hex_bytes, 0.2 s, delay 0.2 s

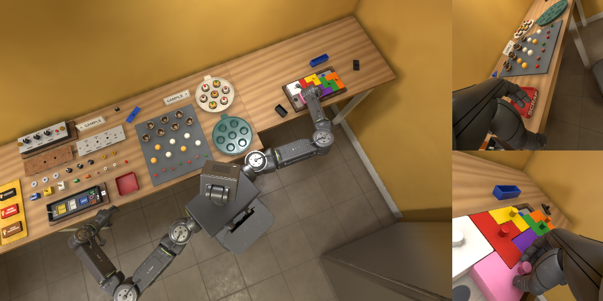R 427 1292 703, -3 100 5, 78 -1 63, 22, tips 13 19 105, 18 54 106, 3 55 104, -7 27 56, -16 28 53. L -603 1202 21, 0 100 0, -33 0 -95, 53, tips 13 -7 105, 18 -73 106, 3 -73 105, -7 -28 56, -16 -28 52. Base. Camera 2175, -5 96 28, 100 5 0

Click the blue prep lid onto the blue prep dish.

800800800800800800A257FC8508088008008008007F0803800800800800800800800800800800800800563800800800800800800800800800800800800800800800800800800
